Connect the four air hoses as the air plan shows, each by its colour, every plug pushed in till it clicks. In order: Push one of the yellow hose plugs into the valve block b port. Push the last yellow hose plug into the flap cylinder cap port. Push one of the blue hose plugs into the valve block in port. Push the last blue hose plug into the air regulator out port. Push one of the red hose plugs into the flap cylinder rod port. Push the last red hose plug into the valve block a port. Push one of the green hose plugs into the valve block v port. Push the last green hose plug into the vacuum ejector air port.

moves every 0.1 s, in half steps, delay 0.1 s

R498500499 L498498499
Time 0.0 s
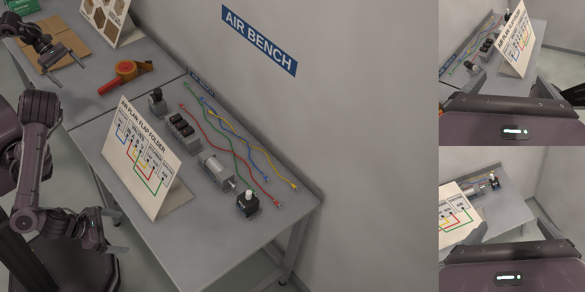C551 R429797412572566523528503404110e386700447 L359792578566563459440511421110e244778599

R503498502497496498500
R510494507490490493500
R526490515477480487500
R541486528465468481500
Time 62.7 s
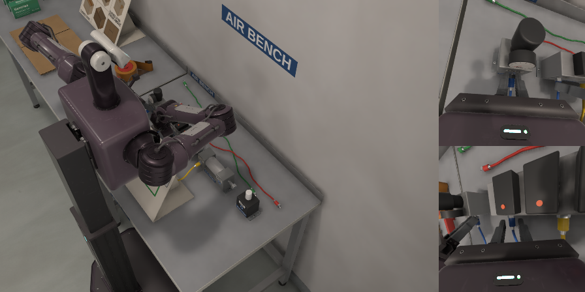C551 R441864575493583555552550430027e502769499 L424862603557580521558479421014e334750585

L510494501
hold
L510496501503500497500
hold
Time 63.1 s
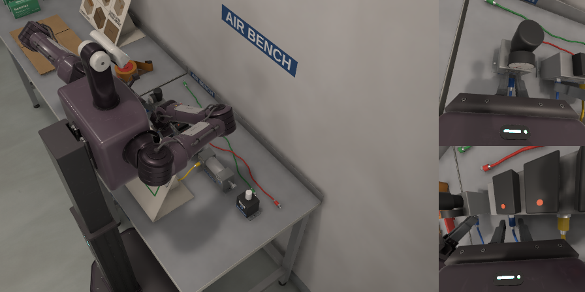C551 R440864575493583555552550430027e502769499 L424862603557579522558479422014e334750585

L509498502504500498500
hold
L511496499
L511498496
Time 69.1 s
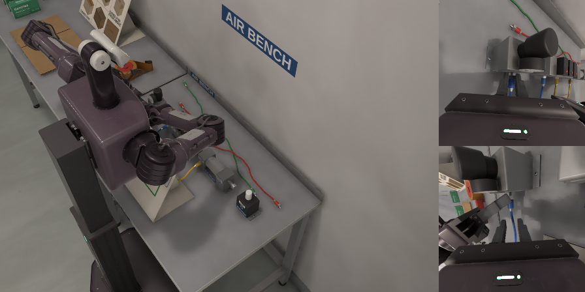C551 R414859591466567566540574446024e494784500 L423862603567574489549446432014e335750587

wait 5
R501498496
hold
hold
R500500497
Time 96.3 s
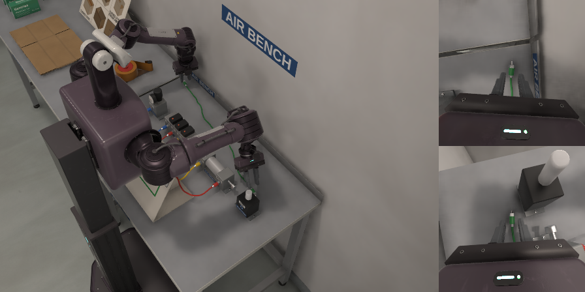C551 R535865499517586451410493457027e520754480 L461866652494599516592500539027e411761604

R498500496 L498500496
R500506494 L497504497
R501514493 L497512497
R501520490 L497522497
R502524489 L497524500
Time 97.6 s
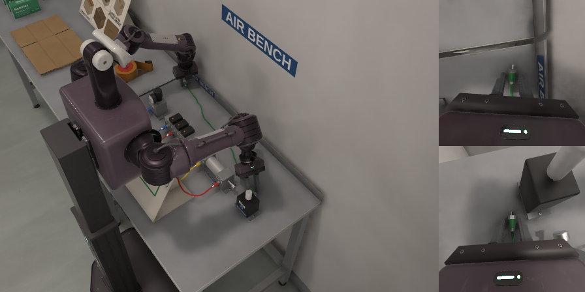C551 R536872497517586451410493457027e520759480 L461874653493599516592500539027e414766602

L498498496
hold
hold
hold
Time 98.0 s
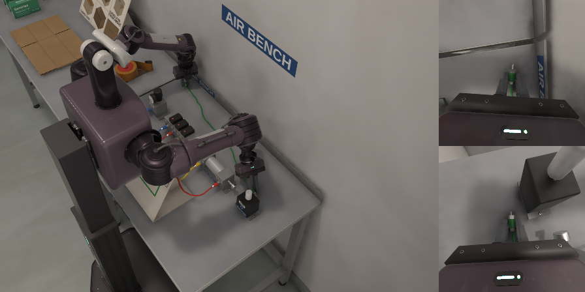C551 R536873497517586451410493457016e520759480 L461874653493598516592500539016e414766602

hold
R498490496 L497488492
R498476496 L493474486498502499500
R498456496 L489454479497506497500
R500438497 L483436471497508497500
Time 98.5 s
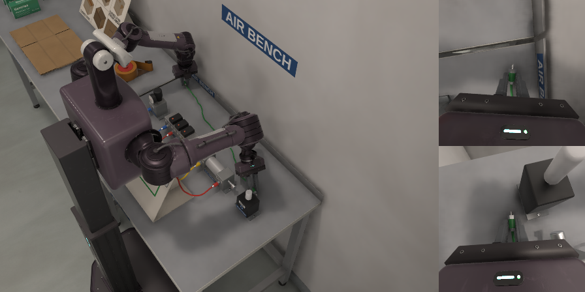C551 R536869497517586451410493457016e520758479 L460870652494599515593500538016e411764604

R498416496 L481414464496510499500
R498400496e494420498 L476398458493512499500
R498394496e484402500 L474390453493514499500
R497394495500498500500e481410494 L473392452493516499500
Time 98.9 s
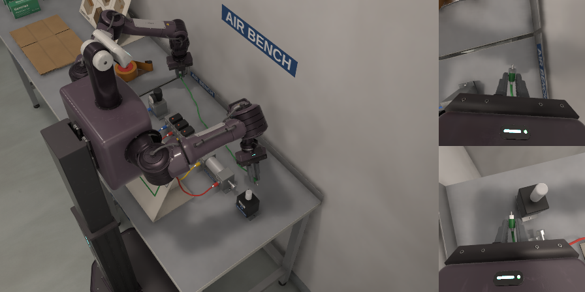C551 R536850497517586451410493457016e522744475 L456850644497599513596499530016e397753608

R496408486502492501500e479414484 L474406448492516501500e454458497
R497426476503486503500e483424471 L472422444490518499500e461458495
R495448463507474504500e494442447 L469446438490520499500e458472493
R488470453510464504500e504458426 L464468431489522501500e458484493
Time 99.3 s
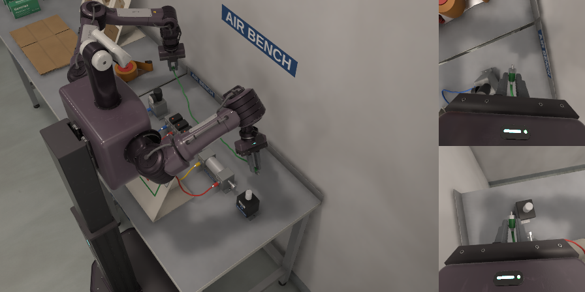C551 R535831494520587455414494449016e518723470 L450831633500600507599499516016e383744607

R484488443512456505500e512478407 L461486426489524501500e461490493
R483498437512452508500e512486396 L461498423489524501500
R483506435512450511500e512502380 L461504423489526501500
R482506436511448512500e513534355 L461504423487526499500
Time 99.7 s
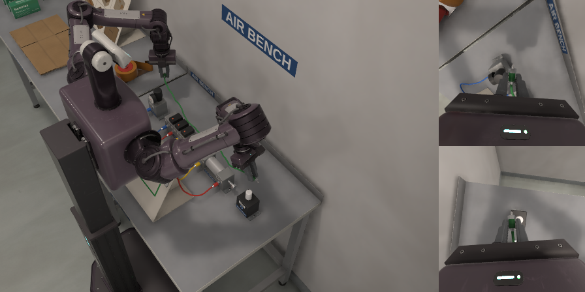C551 R532829481529592472437496422016e520716449 L441829617500600499600500498016e372742606

R483506435511446512500e499554340 L461504423486524501500
R483506434508448512500e481564337 L460504425487524502500
R482506439506452511500e463584348 L463506430489524504500
R481508446505456512500e448604359 L466506436492522503500
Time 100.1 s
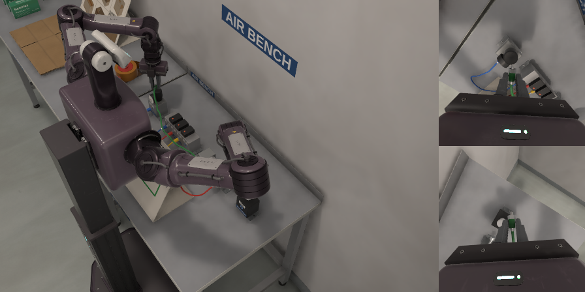C551 R528830467527596490474498404016e519727414 L433830600499599490598499479016e363745603

R483514456504458514500e442616388 L473512439492522503500
R485522463502460513500e439608418 L483522440489522504500
R485534471499464513500e453574451 L494536444488522505500
R488546487498468511500e479530482 L507548450490522505500
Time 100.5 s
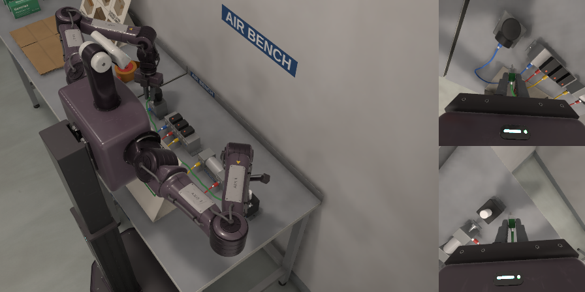C551 R524834458519598501505500400016e505752387 L428834587493598483593500462016e361747603

R490554499499474510500 L518554455492520503500
R493556508498478509500 L526558459492518503500
R491552511499480507500 L530554457493518502500
R488542514500482503500 L532544454497520500500
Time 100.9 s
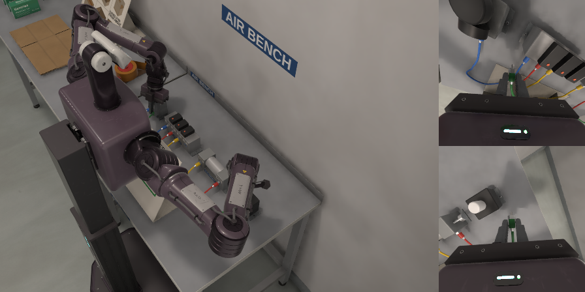C551 R522846458511599502525499403016e505753387 L433847577487597478586500448016e375746607

R487528512503482497500 L535530451504518495500
R487516512504482493500 L535518448508518494500
R485508514505482491500 L535510445511518491500
R484504515505482488500 L540504445512518489500
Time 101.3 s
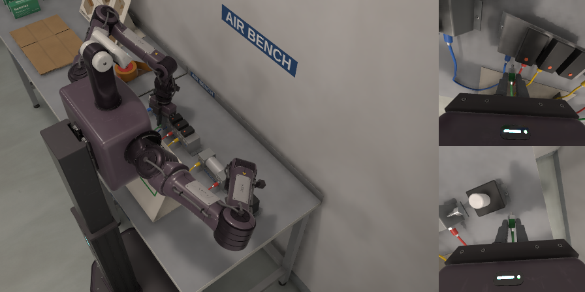C551 R520853461513599505538500408016e509752391 L441853565486598484577500436016e392748608

R487502515505484488500e488522487 L542502446512516489500
R488502516508484488500e480528480 L542502446511516488500
R488504514508482488500e479514482 L538504445511518488500
R488504516509482487500e482506484 L535506448512516486500
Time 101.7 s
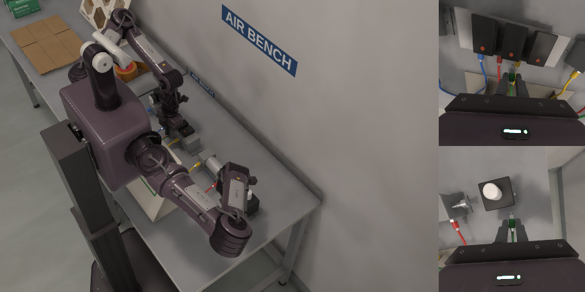C551 R518854465520597512550500414016e506756388 L451854553493600494568500427016e409749605

R488514514512486484500e477506480 L531516458512514484500
R489524512514490481500e471506475 L523526467513510482500
R492528509516492479500e474502478 L516530479513506482500
R496530505516496479500e484500488 L506530490512504484500
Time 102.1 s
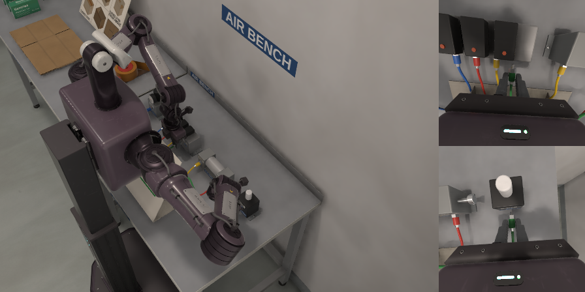C551 R516858468531592523559500419016e501757384 L457859544505600504561500420016e423752599

R497524500513500482500e497500497 L503526497509502487500
R500516500509500487500 L500518500506500490500
R500510500 L499510502
R497502500503500497500
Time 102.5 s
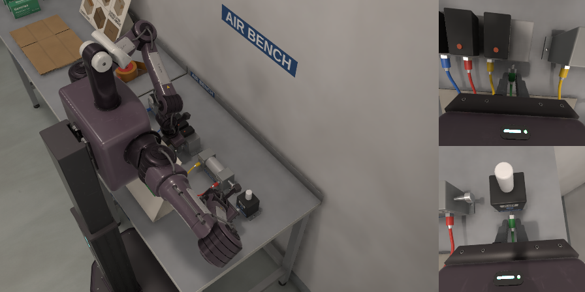C551 R516863468541586530559500419016e500757383 L458864543514598510560500420016e428756597

hold
hold
hold
hold
hold
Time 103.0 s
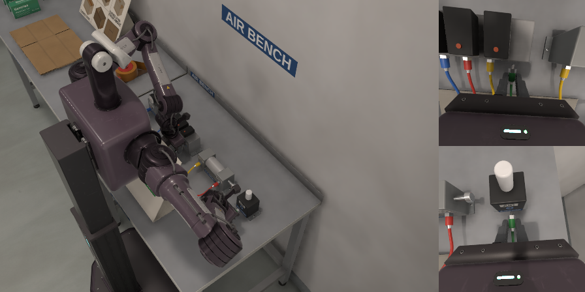C551 R516863468542586531559500419016e500757383 L458864543514598510560500420016e428757597

R496498505 L496500505
hold
hold
hold
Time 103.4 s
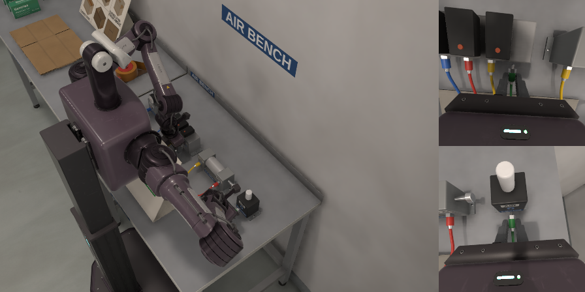C551 R516863468541586531559500419016e500757383 L458864544514598510560500420016e427757597

R499500502 L500498503
R503500503 L503496503
R506498505 L506498505
R506498505 L506500508
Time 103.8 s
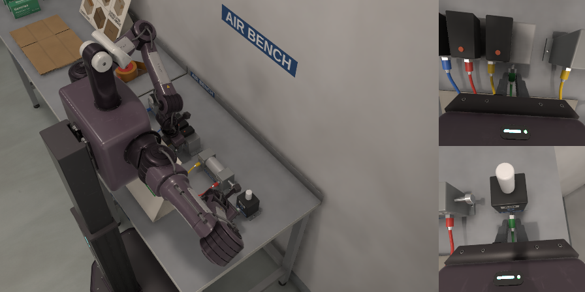C551 R517863469542586531559500419016e501758383 L459864544514598510560500420016e427757597

R505500507 L506498508
R508500507 L508498507
R512500508 L512498511
R516500512 L514500515
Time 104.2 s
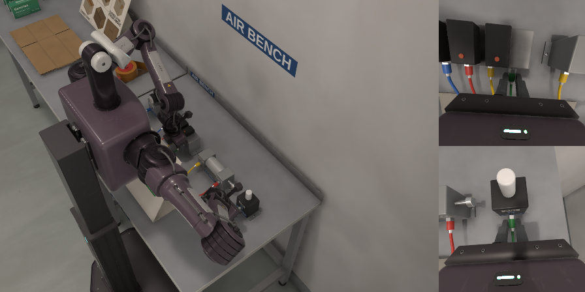C551 R518863470541586531559500420016e502758384 L461864545514599510560500420016e427756597

R519500514 L517500517501500498500
R522500517 L523500520
R525500520 L524502521
R522500517 L521502518
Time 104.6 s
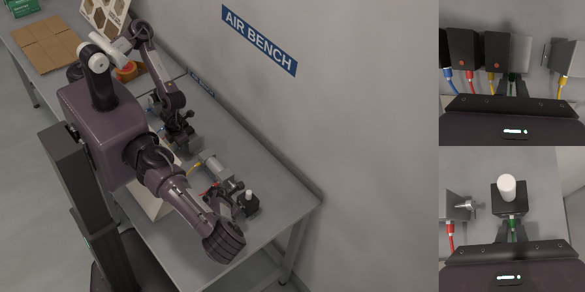C551 R519863471540586530560500420016e503758386 L462864546513599509559500419016e426756598

R522500517503500497500
R521500516 L518502516
R511500509 L509502511
R502500501 L500502503
